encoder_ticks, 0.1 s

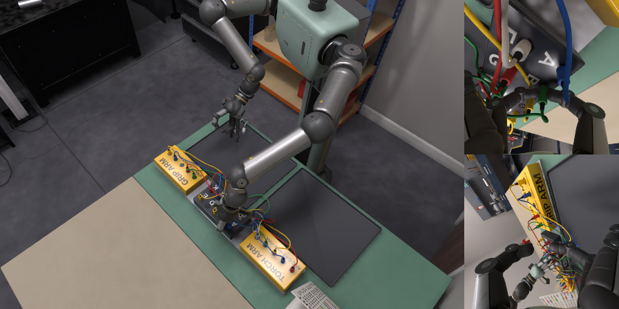R joints 107 -5 -124 118 -67 -58 35, 530 75 151, 81 27 -52, -57 13 -81, 23, tips 0 -21 128, 23 103 129, 0 19 130, -23 102 129. L joints 94 40 -121 52 -56 29 -24, 686 399 61, 14 -21 -97, 71 71 -5, 8, tips 0 16 129, 23 -104 128, 0 -10 131, -23 -104 128. Torso joints 807. Base. Camera 913 938 1271, -27 -52 -81, -88 47 -1
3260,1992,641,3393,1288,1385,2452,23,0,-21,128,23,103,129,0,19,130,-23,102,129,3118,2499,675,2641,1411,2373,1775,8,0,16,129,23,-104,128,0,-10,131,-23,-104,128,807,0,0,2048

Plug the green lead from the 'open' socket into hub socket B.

3260,1992,640,3392,1289,1384,2451,22,0,-21,128,23,102,130,0,20,130,-23,102,129,3116,2496,673,2634,1412,2376,1773,23,0,21,130,23,-103,128,0,-22,130,-23,-103,129,807,0,0,2048
